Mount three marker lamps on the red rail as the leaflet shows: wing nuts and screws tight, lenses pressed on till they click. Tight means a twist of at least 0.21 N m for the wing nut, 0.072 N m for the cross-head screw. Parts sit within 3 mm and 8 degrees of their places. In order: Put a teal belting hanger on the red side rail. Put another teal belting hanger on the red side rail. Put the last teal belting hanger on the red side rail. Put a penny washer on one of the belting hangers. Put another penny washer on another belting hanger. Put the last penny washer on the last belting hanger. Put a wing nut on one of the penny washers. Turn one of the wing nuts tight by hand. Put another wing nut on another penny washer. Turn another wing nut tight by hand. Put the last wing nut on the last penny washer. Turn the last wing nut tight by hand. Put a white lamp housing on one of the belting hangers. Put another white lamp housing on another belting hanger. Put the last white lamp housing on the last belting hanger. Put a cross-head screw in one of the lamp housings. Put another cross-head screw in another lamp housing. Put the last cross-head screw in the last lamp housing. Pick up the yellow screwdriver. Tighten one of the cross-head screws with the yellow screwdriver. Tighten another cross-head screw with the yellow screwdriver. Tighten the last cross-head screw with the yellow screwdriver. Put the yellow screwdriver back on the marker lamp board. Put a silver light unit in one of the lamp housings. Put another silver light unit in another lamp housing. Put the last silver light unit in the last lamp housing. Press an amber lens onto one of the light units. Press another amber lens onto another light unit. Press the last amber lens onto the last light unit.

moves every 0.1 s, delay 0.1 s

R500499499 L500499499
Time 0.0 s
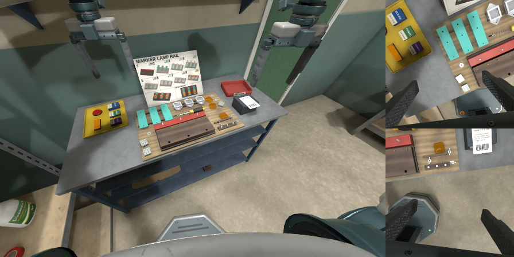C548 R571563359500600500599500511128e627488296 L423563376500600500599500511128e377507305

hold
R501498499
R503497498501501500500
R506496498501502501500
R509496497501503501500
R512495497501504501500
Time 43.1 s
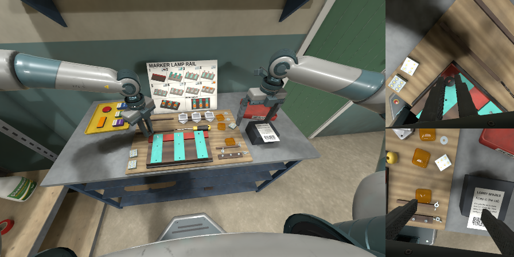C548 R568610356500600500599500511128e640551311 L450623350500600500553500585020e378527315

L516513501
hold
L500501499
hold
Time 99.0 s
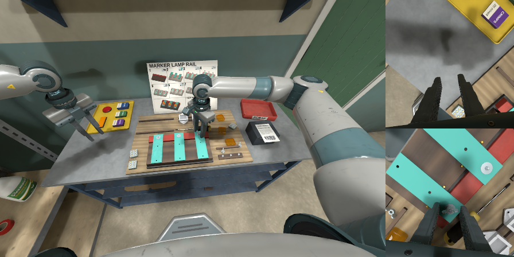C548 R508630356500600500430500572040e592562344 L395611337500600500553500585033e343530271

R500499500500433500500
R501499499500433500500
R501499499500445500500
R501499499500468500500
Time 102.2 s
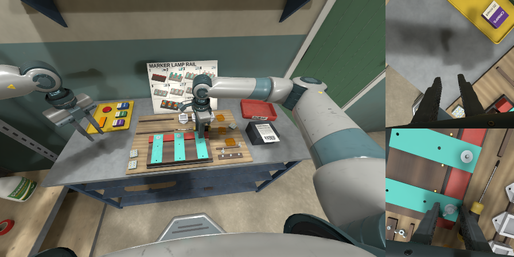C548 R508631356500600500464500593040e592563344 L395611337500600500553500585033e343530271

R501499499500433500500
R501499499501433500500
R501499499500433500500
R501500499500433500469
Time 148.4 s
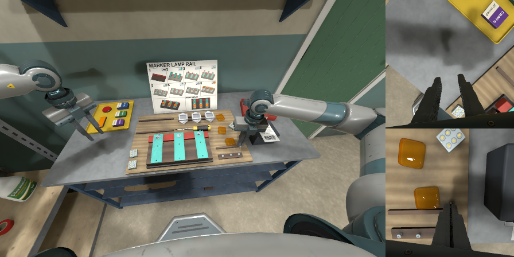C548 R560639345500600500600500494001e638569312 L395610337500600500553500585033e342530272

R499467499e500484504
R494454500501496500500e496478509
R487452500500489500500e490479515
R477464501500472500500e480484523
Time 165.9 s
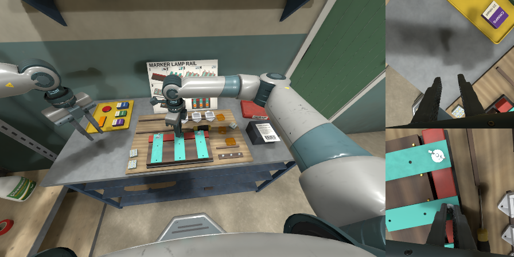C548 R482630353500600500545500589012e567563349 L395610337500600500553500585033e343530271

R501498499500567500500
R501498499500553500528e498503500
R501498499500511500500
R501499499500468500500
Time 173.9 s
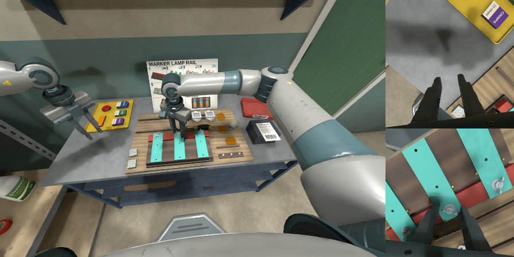C548 R482629353500600500405500532040e566557350 L395609337500600500553500585033e343530271

R501500499500433500500
R501499500500450500500
R501499500500473500500
hold
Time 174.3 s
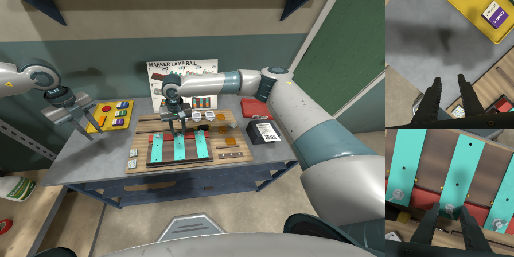C548 R482629353500600500404500471040e566557350 L395609337500600500553500585033e343530271

hold
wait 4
R502499499
hold
hold
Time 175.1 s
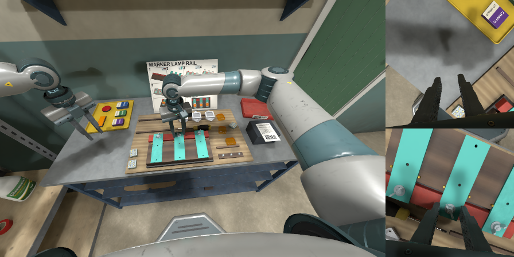C548 R482629353500600500406500467040e567557350 L395609337500600500553500585033e343530271

hold
R501499499500523500469e500500500
R501499499500547500500
R501499499500562500500
R502499499500566500500e499502500
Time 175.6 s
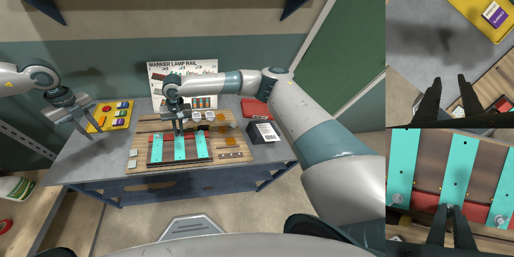C548 R482629353500600500400500502012e567558350 L395609337500600500553500585033e343530271

R502499499500567500500
R502499499500567500500
R502499499500567500500
R502499499500566500500
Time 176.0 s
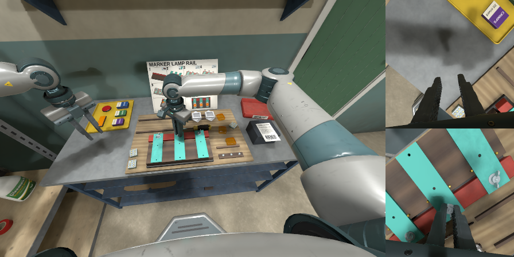C548 R482629353500600500428500569012e567558350 L395609337500600500553500585033e343530271

R502499499500566500500e498503500
R502499499500567499500
R502499499500567499500
R502499499500567500500
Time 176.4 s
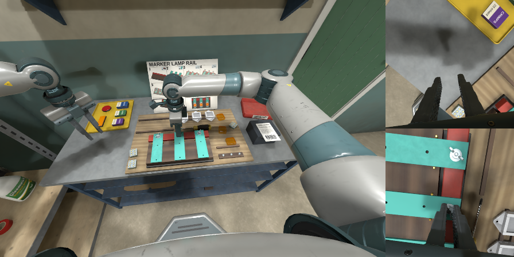C548 R482629353500600500515500599012e567560349 L395609337500600500553500585033e343530271

R502499499500566500500e498504500
R502499499500566500500
R502499498499567500500
R502499498500567500500
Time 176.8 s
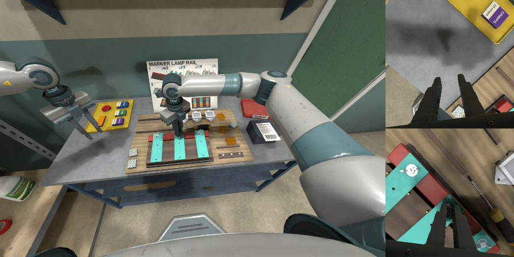C548 R482628354500600500577500563012e567560349 L395608337500600500553500585033e343529271

R502499498500567500500
R502499498500566500500e500506499
R502499498500567501500
R502499498500567501500
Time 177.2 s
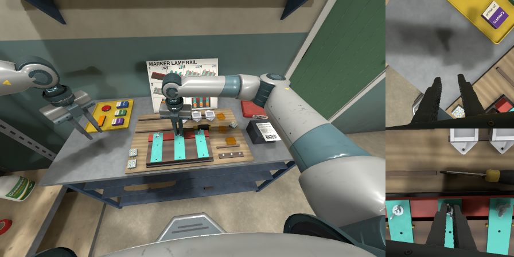C548 R482628353500600500599500484012e567563349 L395608337500600500553500585033e343529271

R502499499500563500500e500507499
R502499499499544500500
R501499499500483500500
hold
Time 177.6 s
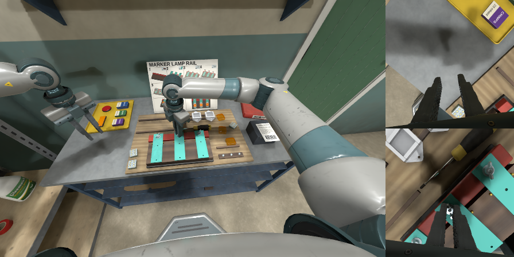C548 R482629353500600500561500421012e567566349 L395609337500600500553500585033e343530271

hold
hold
hold
R501499498500499500517
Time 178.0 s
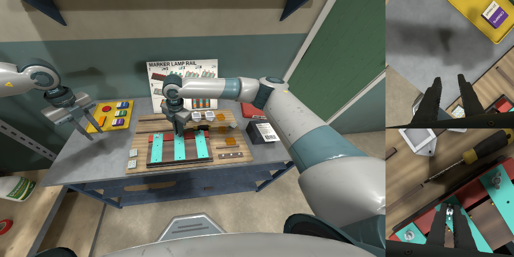C548 R482629354500600501581500441012e567565349 L395609337500600500553500585033e343530271

hold
hold
hold
R501493500
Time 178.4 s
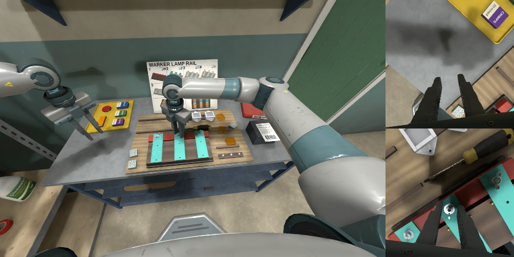C548 R482629353500600501581500442029e567565349 L395609337500600500553500585033e343530271

R501481500500498500500
R501474511500492500500
R503479533500481500500
R504489553499473500523
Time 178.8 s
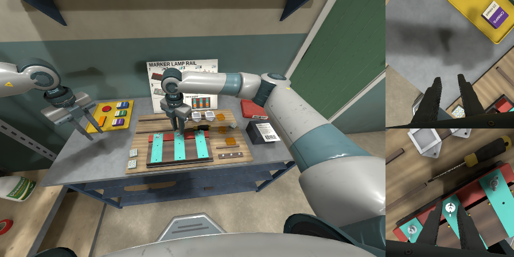C548 R482623356500600501585500447029e567562349 L395609337500600500553500585033e343530271

R505496561500469500500
R505499560500469500534
R505499557501469500500
R504502552501471500505
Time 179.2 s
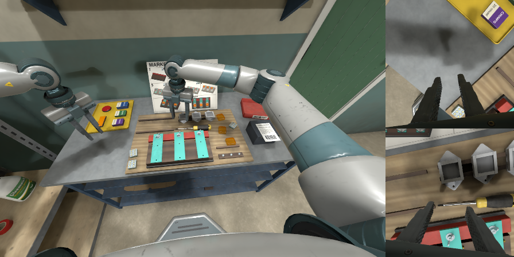C548 R483622377500600499598500482063e564559349 L395609337500600500553500585033e343530271

R503510543502475500500e483498500
R503518531502482500500e487505499
R502524518e490511499
R501523507
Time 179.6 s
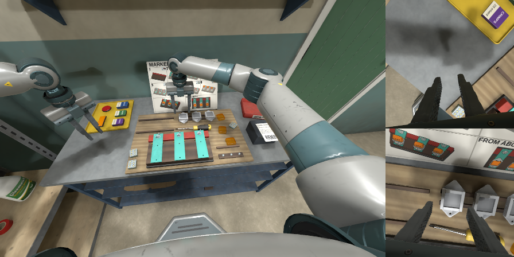C548 R484626392500600499599500511068e559558350 L395609337500600500553500585033e343530271

R501514501
hold
hold
hold
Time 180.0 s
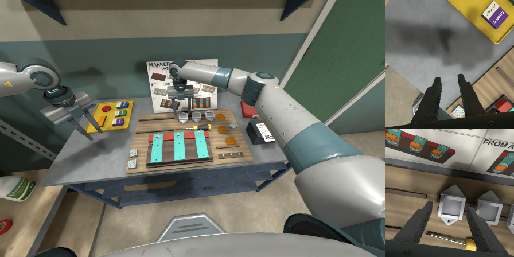C548 R484631393500600500599500512068e558562350 L395609337500600500553500585033e343530271

R503504500
R505509499501501501500
R505515499
R503517499
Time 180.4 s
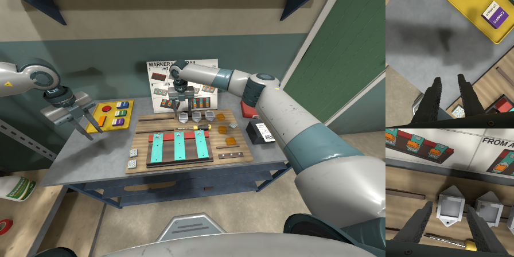C548 R485634393500600501599500511068e559564349 L395609337500600500553500585033e343530271

R501513499
hold
hold
R501499499
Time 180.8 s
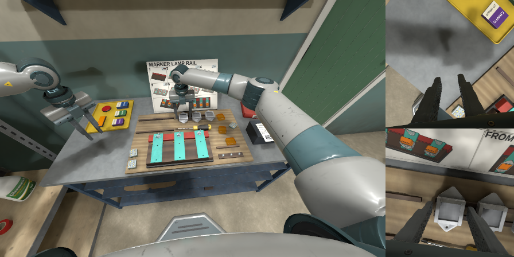C548 R485637393500600501599500511068e559566349 L395609337500600500553500585033e343530271

R501499499500500500460
R501499499500501500460
R501499499500500500460
R501499499500500500490
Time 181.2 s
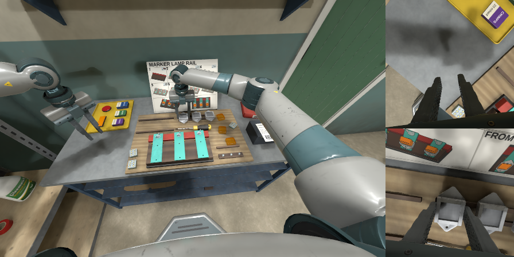C548 R485637393500600501599500511053e559566349 L395609337500600500553500585033e343530271

R501499499500500500490
R501499499500500500490
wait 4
R501483499
R500467496
R495457484e502477502
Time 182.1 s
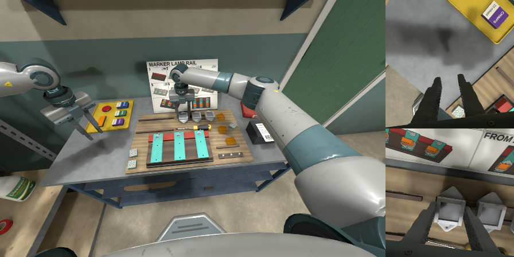C548 R485634393500600501599500511053e559565349 L395609337500600500553500585033e343530271

R489462468e500480502
R483475454e499488501
R479488445
R477497441
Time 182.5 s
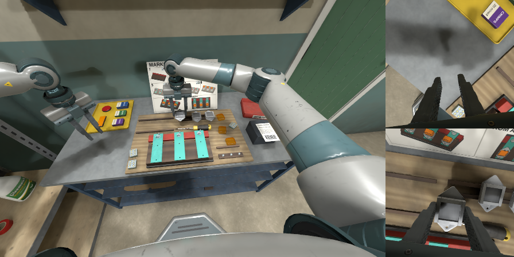C548 R480623382500600502599500511053e560558350 L395609337500600500553500585033e343530271

R476500440
R477500439
R476499439
R477500439e478502499
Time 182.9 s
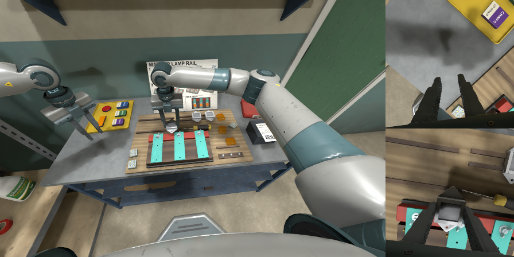C548 R470622358500600502599500511053e555560350 L395609337500600500553500585033e343530271

R476500439
R477500440
R478501443
R483508455
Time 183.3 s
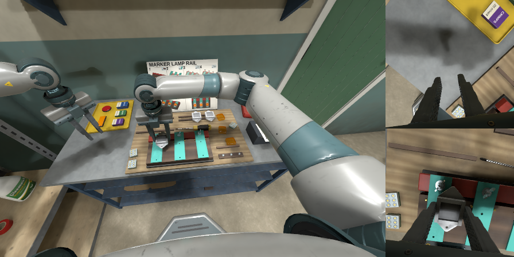C548 R463622338500600501599500511053e548560349 L395609337500600500553500585033e343530271

R489515470
R495513485
R499506494
hold
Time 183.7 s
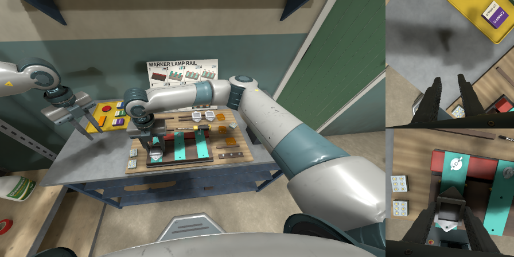C548 R458627328500600501599500511053e541564348 L396609337500600500553500585033e343530272

hold
R501499499
hold
R501500500
R501501500
R500502500
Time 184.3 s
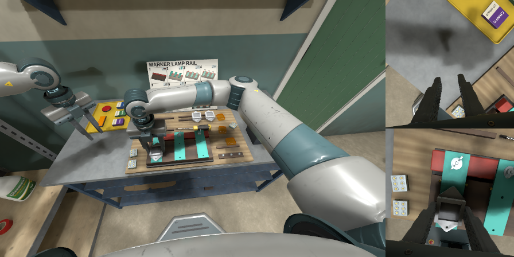C548 R458627328500600501599500511053e541564348 L396609337500600500553500585033e343530272

R500503500
R501504499
R501504499
hold
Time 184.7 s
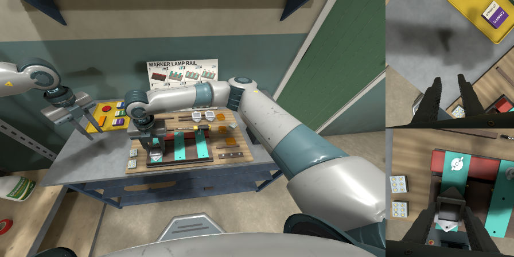C548 R458628329500600501599500511053e541565348 L396609337500600500553500585033e343530272

hold
hold
R501500499499500500517
hold
hold
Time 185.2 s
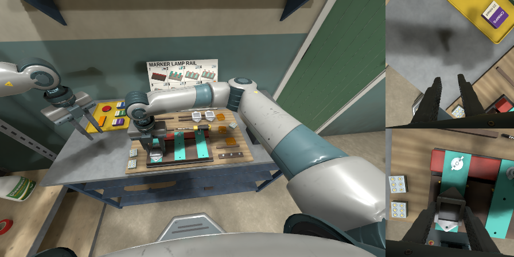C548 R458629329500600500599500511062e541565348 L395609337500600500553500585033e343530272

hold
R501491499
R501478499
R510473512
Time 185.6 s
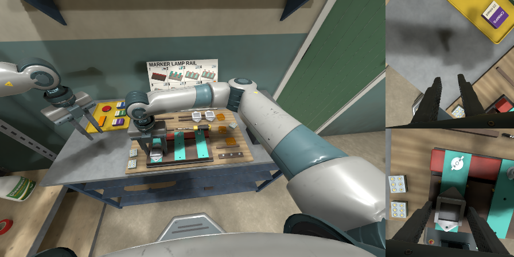C548 R458629328500600500599500511070e541565348 L396609337500600500553500585033e343530272

R526481535
R539492553
R542497557
R540499554e540495502
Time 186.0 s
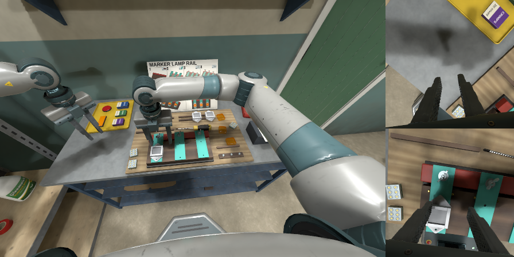C548 R466622339500600500599500511070e550561350 L396609337500600500553500585033e343530272

R538499551
R537499551
R537499551
R538499552
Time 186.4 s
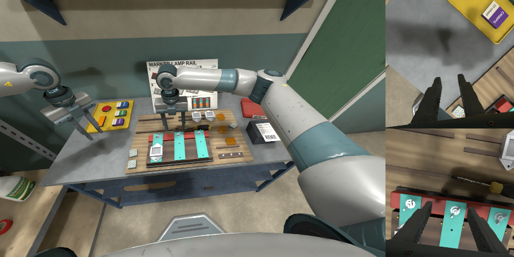C548 R481622361500600499599500511070e567559350 L395609337500600500553500585033e343530271

R538499551
R538499551
R537499551
R535502548e509498499
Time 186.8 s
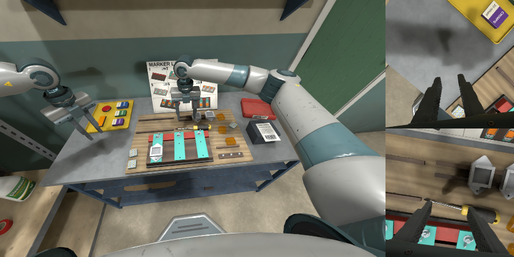C548 R493622378500600499599500511070e573559349 L395609337500600500553500585033e343530271

R531509542e506500499
R523517530502500500500
R513525517
R506524506
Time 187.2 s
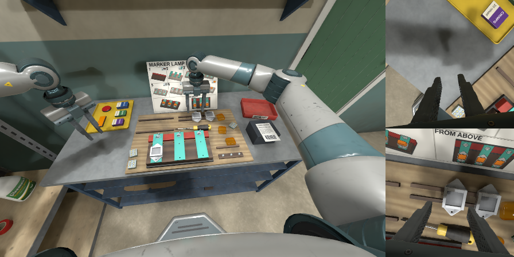C548 R504625394500600499599501511070e576559348 L395609337500600500553500585033e343530271

R502515501
hold
hold
hold
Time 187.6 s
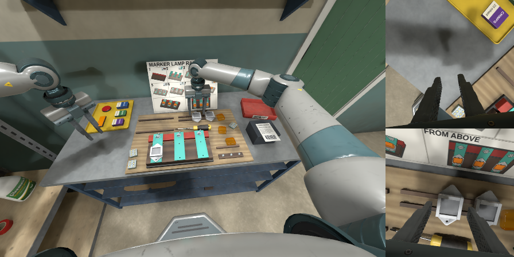C548 R505631396500600500599500511070e577563348 L395609337500600500553500585033e343530271

R501503499
R501509499500501500500
R501514499
R500516499
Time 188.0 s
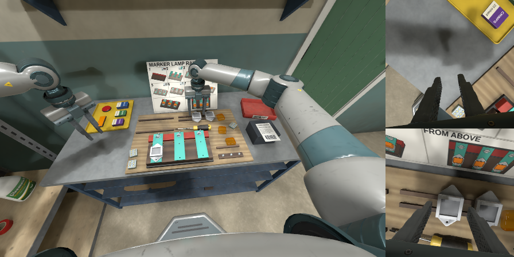C548 R505633396500600500599500511070e577563348 L395609337500600500553500585033e343530271

R500511499
R501505499
hold
hold
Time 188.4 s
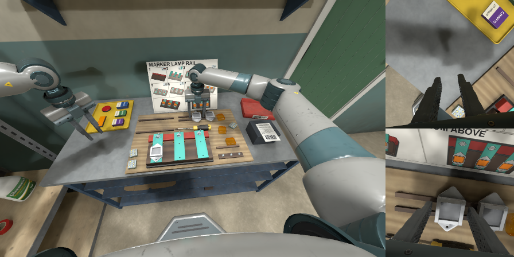C548 R505637396500600500599500510070e576566347 L395609337500600500553500585033e343530271

hold
R500499499500500500460
R500499499500500500460
R501499499500500500460
R501499499500500500490
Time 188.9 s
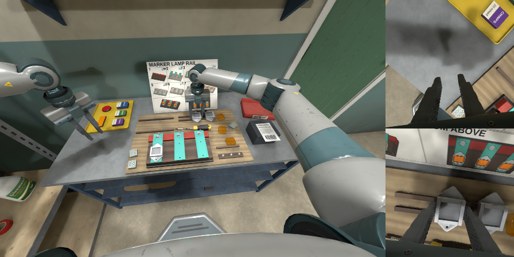C548 R505637396500600500599500510054e576566348 L395609337500600500553500585033e343530271

R501499499500500500490
R501499499500500500490
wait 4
R501483499
R500468497
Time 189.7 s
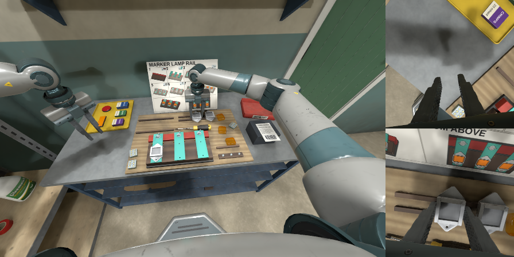C548 R505636395500600500599500510053e576566348 L395609337500600500553500585033e343530271

R496458485e503477502
R492461470
R487474455
R484487446
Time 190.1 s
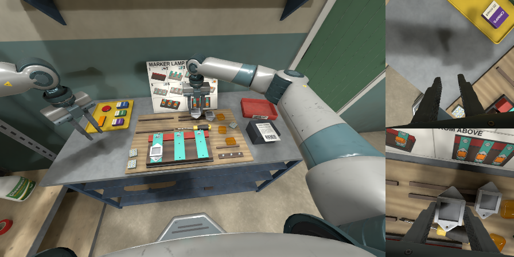C548 R502623387500600501599500510053e579558348 L395609337500600500553500585033e343530271

R482497441
R482500439
R481500439e493504501
R481500439e491504501
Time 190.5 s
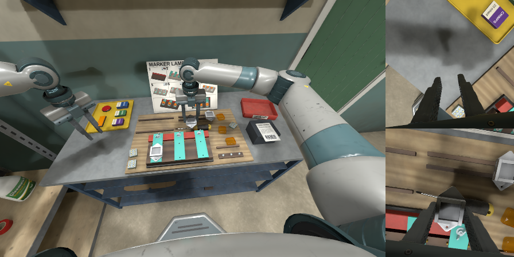C548 R496622368500600501599500510053e579559348 L395609337500600500553500585033e343530271

R481500439e488504502
R482500439e483506502
R482501439e479505503
R482501442
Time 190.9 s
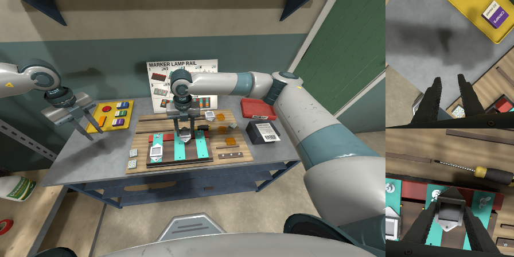C548 R489623347500600501599500510053e575561348 L395610337500600500553500585033e343530271

R487509455
R492514471
R497513485
hold
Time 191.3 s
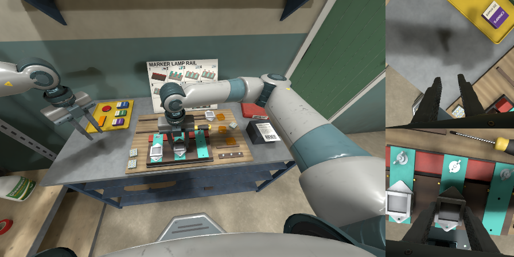C548 R484626332500600500599500510053e567564349 L395609337500600500553500585033e343530271

hold
R500500499
hold
hold
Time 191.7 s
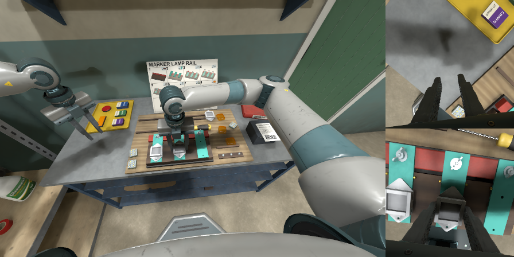C548 R484627331500600500599500510053e567564349 L395609337500600500553500585033e343530271

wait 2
R501500499
R501502499
R501504499
R501504500
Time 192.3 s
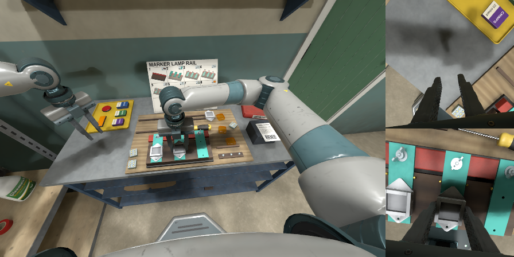C548 R484628331500600500599500510053e567565349 L395609337500600500553500585033e343530271

R501505500
hold
R501502499
hold
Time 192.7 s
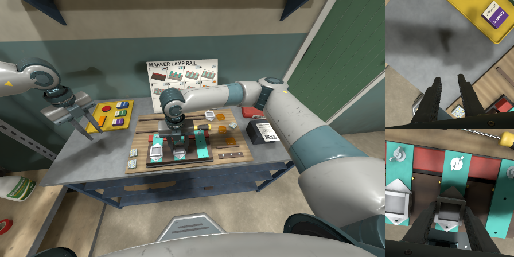C548 R484629331500600500599500510053e567566349 L395609337500600500553500585033e343530272

hold
R501500499500500500517
hold
hold
hold
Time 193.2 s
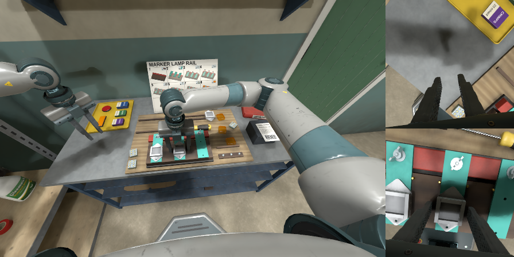C548 R484629331500600500599500510070e567566349 L395609337500600500553500585033e343530271

R501492499
R501479499
R508474511
R522480534
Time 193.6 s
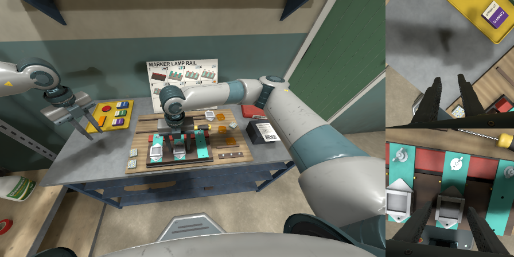C548 R485624332500600500599500511070e568562349 L395609337500600500553500585033e343530271

R534491551
R537497556
R536499554
R534499552
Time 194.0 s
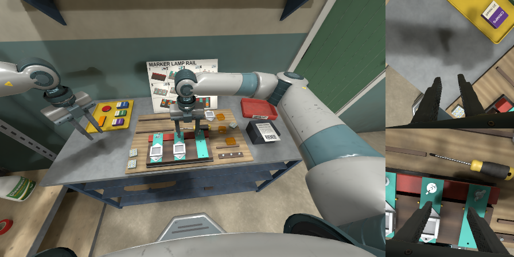C548 R495622349500600500599500510070e578561348 L395609337500600500553500585033e343530271

R533498552
R533499551e520495495
R534499551e519493495
R535499551
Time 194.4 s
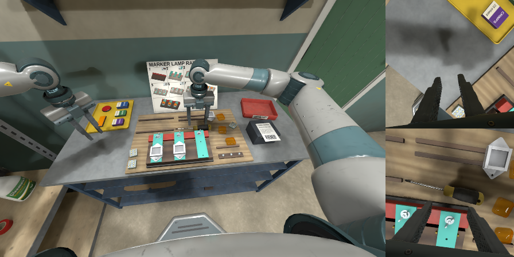C548 R509622371500600499599500510070e590559345 L395609337500600500553500585033e343530271

R534499552
R533499552
R530503548
R526510540
